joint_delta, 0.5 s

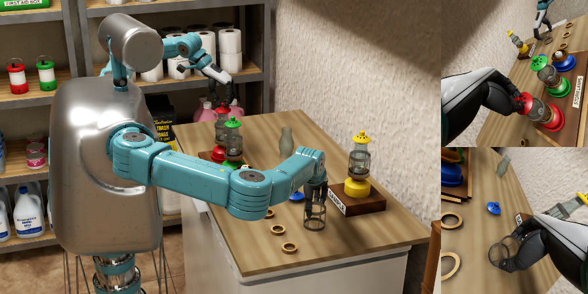R joints 91 48 -93 93 86 -45 -1, 566 -183 82, 0 0 -100, 69 72 0, 58, tips 15 8 125, 21 81 126, 4 81 126. L joints 95 81 -68 130 89 -66 16, 423 275 240, 7 0 -100, -82 57 -6, 7, tips 16 -34 124, 21 -57 125, 4 -55 125. Torso joints 295. Base. Camera -34 -1480 957, 22 87 -44, 97 -26 -2

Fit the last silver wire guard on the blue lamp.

R503499502499502496500482t501516498i500490499m499495498 L500500500500499501500493t500495499i500503499m500502499 B500500500
